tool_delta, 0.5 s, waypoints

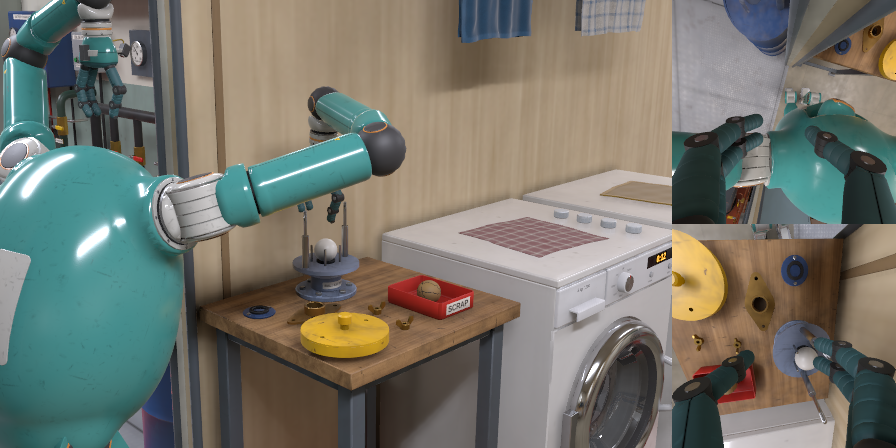R -40 447 1773, -8 99 10, -68 -13 73, 65, tips 0 -42 146, 12 41 147, -12 40 147. L -478 222 1723, 0 100 0, 82 0 -57, 46, tips 0 32 145, 12 -31 147, -12 -31 147. Base. Camera 672, 0 26 97, 100 0 0

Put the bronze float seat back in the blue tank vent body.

R546445645514501500501t500500500i500500500m500500500 L500500500t500500501i500500500m500500500
